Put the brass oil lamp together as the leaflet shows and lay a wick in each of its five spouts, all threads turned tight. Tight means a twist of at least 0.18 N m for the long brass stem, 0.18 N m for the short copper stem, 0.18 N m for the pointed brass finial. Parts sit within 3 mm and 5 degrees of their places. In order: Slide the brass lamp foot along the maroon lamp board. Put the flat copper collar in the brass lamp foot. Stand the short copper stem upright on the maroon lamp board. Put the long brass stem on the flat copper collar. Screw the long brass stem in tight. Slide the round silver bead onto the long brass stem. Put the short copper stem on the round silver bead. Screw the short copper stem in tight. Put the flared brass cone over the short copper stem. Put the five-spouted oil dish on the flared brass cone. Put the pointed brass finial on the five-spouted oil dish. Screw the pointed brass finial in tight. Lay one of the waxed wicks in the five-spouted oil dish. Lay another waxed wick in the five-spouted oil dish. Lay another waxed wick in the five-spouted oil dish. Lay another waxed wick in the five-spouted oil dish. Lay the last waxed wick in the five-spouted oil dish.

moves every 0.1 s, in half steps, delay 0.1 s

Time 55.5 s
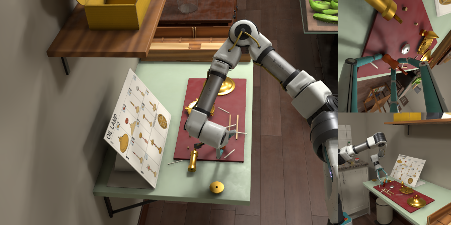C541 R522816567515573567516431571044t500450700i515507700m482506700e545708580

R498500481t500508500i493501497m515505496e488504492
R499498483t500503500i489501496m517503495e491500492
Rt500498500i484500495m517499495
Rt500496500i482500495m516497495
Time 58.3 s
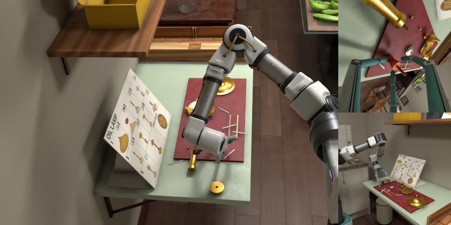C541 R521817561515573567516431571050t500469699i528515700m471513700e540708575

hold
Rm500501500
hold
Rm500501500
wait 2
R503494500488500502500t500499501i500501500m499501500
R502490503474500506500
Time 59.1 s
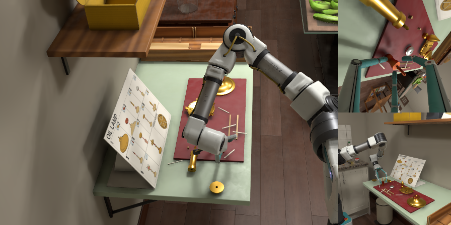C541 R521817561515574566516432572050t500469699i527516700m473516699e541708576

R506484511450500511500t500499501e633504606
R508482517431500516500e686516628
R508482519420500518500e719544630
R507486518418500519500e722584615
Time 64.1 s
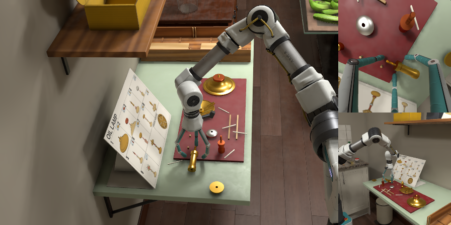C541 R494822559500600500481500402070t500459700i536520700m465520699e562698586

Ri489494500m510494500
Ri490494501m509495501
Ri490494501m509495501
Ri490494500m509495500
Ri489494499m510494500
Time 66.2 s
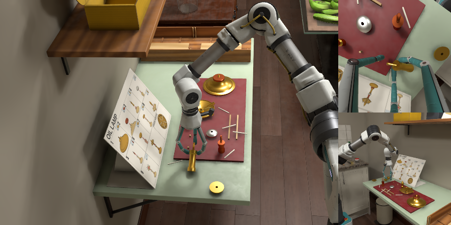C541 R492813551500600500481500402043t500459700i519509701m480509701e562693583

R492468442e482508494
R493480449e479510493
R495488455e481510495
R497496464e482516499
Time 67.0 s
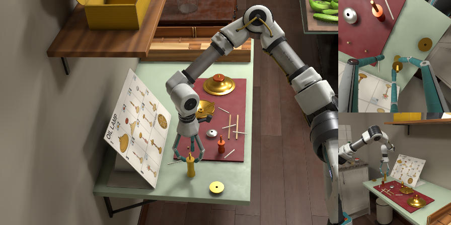C541 R490809537500600501481501402043t500459700i519509701m480509700e557695581

hold
hold
hold
Rt500506500i509505500m491505500
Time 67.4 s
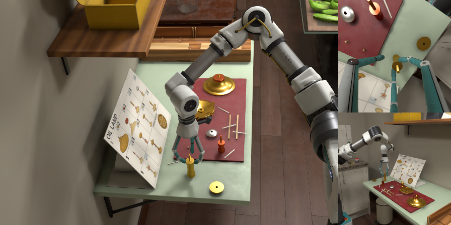C541 R490809537500600500481500402043t500458700i519508700m480508700e556696581

hold
Ri509505500m491505500
R503500498i507505500m493505500
Ri502502500m499503500
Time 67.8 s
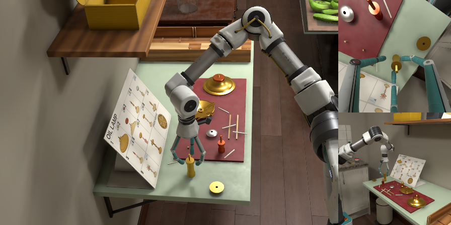C541 R490810536500600500481500402053t500464700i528514700m471514700e556696581

Ri499501500m502502500
hold
hold
Ri499500499m501500499
hold
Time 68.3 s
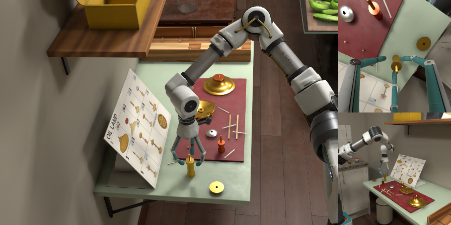C541 R490810536500600500481500402052t500464700i527515699m473516699e556696581

hold
R498498491e494508502
R496496485e490514503
R496496485e490514503
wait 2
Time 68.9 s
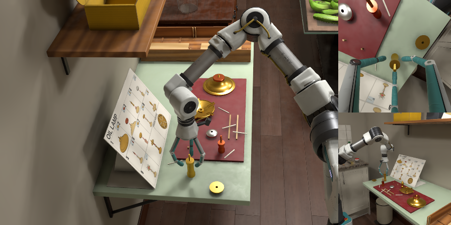C541 R489810535500600500481500402052t500464700i527515699m473516699e555697581

hold
Rt500506500i495498500m504497500
Rt500512500i491495500m509495500
Rt500513500i490494500m510494500
Rt500513500i490494500m510494500
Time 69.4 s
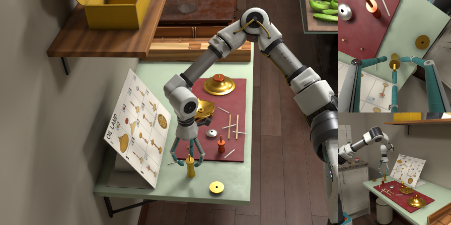C541 R489810535500600500481500402037t500473700i521512699m479512699e555697581

Rt500502500i498499500m502499500
Rt500505498i492496497m507496497
Rt500511496i485491494m515492494
Rt500515495i480488492m520489492
Rt500514495
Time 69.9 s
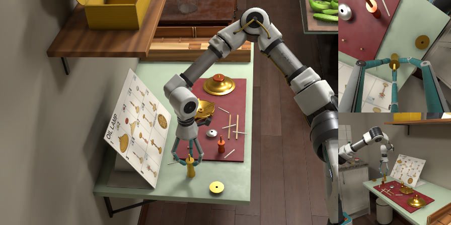C541 R489810535500600500481500402026t500481698i516510699m484510699e555697581

Ri480489492
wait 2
R502484499t500512496
R503468500500498500500
R506446511500488500500
R511432530500472500500
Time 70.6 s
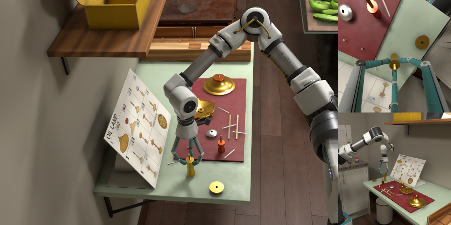C541 R489808535500600500482500402026t500480698i516510699m483509699e557696581

R522436569500442500500
R534452606500412500500e584550576
R542468636502390499500e594572586
R544474649503378500500
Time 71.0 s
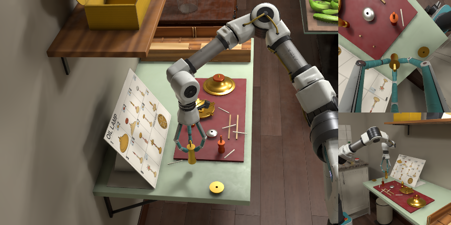C541 R493798548500600500519500402026t500481698i516510699m483509699e570702593

R547474655503372500500
R547474655503370500500
R547474655502370499500
R547474655503370498500
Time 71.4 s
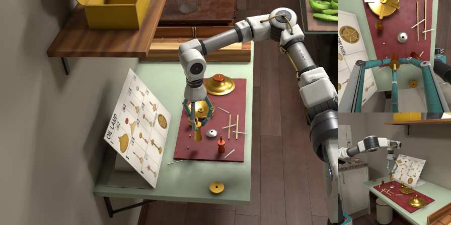C541 R500794575499600499581500442026t500481698i516510699m483509699e588717604

R545476653504372499500
R546474650504374499500e551580523
R544474649503374500500
R544474649503376500500
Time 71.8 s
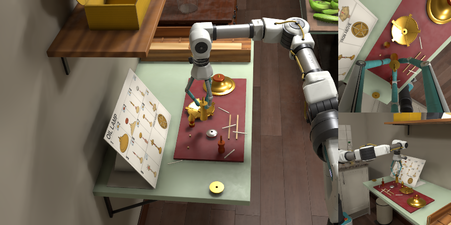C541 R508791602499600499599501515026t500480698i516510699m483509699e598731608

R545474646503376500500
R543474644504378499500
R544474642504380499500
R542474643504382499500
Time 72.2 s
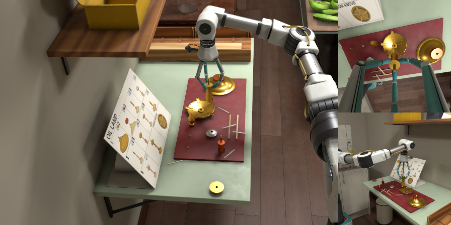C541 R516788628499600499563501577026t500481698i516510699m483509699e601736609

R544472642504384499500
R543472637504386499500
R540476627503392500500
R533482609504406502500
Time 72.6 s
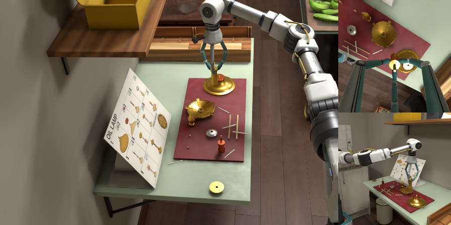C541 R523785653500600499499501600026t500481698i516510699m483509699e598729608

R526492584504428502500
R517508550506456501500
R510514523504478499500
R507510502
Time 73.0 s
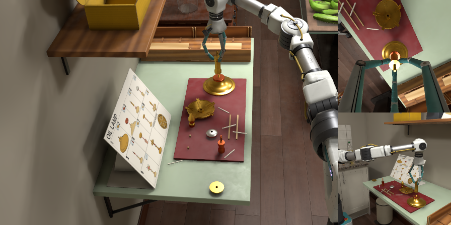C541 R527786667500600500460500592026t500481698i516510699m483509699e594726607

Rm520490493
hold
R505494493
hold
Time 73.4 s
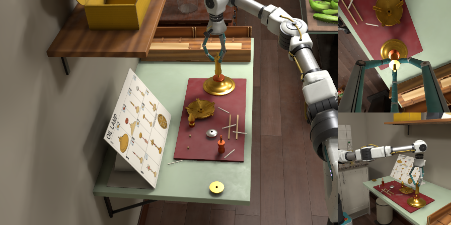C541 R527787668500600501459500591026t500481698i517509699m484510699e594726607

hold
R508502494
R508508494503498500500
R509516495
R508516494
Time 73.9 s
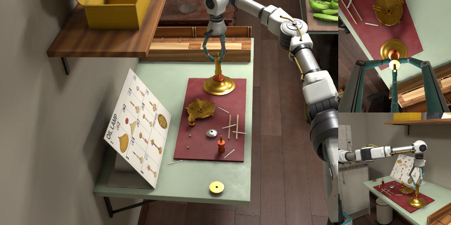C541 R527789668500600501458499591026t500481698i517509699m484510699e595728608

R508514494
R505510493
hold
R505500493
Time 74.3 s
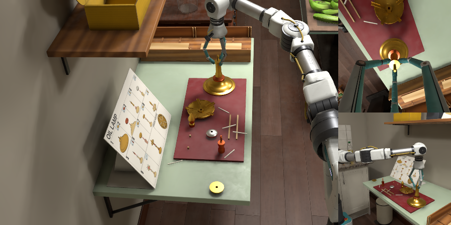C541 R527792668500600502458499591026t500479698i517508699m484509699e596729608

hold
hold
R506498495500516500500
R506498495500536500500t500513497i479491492m519491492
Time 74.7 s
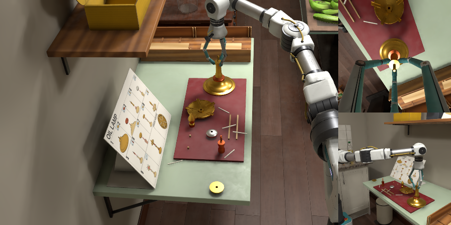C541 R527792668500600502460498591026t500480698i517508699m484509699e596729608

R506498495500574503500e496508501
R505498496500606503500e494510499
R503498495500628503500
R503498495500634503500
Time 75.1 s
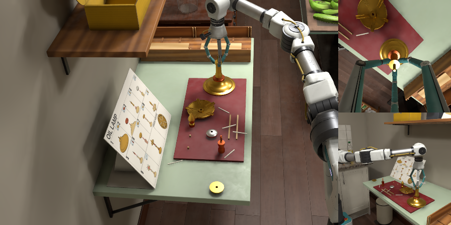C541 R528792668500600501513499599026t500480699i517509699m484509699e596730608

R503498495501636502500
R505498496500636503500
R505498496500638503500
R505498496500638503500
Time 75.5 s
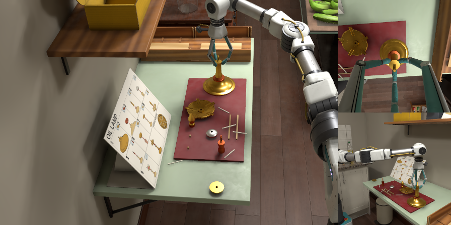C541 R528792668500600501581499558026t500480699i516509699m484510699e596730608

R505498496501638502500
R503498495501638502500
R505498496501638502500e490502500
R505498496500636503500
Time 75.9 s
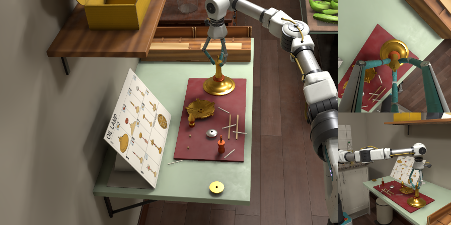C541 R528792668500600502598500479026t500481699i516510699m483510699e596729608

R505498496500636503500t500511497m520488492
R505498496500638503500
R505498496501638502500
R505498496501638502500
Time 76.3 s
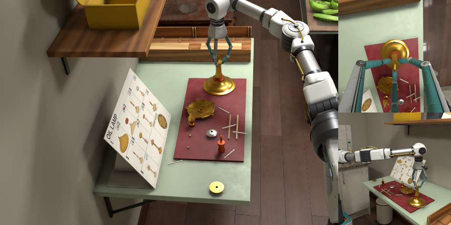C541 R528792668500600501551501414026t500481699i516510699m483510699e596729608

R505498496501638502500
R505498496500638503500e494506499
R505498496500636503500
R505498496500636503500
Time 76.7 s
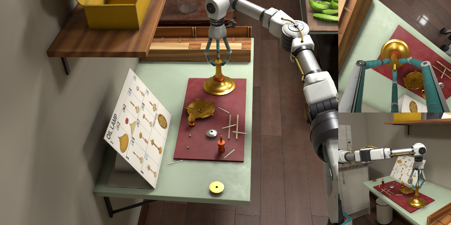C541 R527792668500600501472501404026t500481699i516510699m484510699e596730608

R505498496500638503500
R505498496501638502500
R505498496500638503500
R505498496500638503500
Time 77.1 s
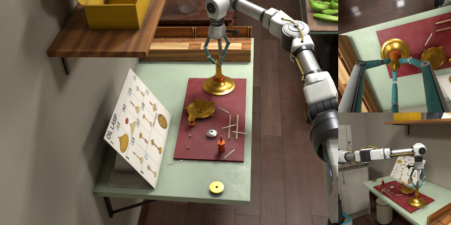C541 R527793668500600502410501455026t500481699i517510699m484510698e596729608

R505498496500638503500
R505498496500634503500e493506501
R505498496501618502500
R505498496501596502500m518489493
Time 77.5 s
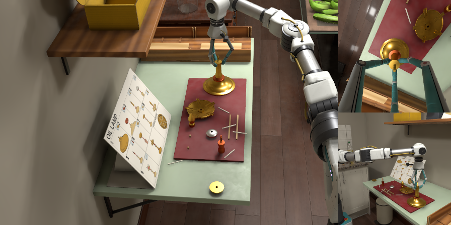C541 R527793668500600502406499533026t500480699i517509699m484509698e596729608

R505498496500560500500
R505498496500530500500
hold
hold
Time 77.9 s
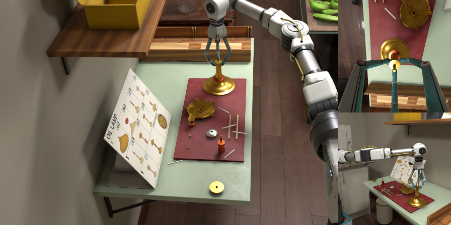C541 R527793668500600502418499557026t500480699i517509699m484509698e596729608

hold
R506500495500496500500t500509497i483493494m514492495
R506500495500492500500t500503499i494498498m505497498
R506500495500472500500t500499500i501500500m499500500
R505500496500448500500t500499500i501500500m499501500
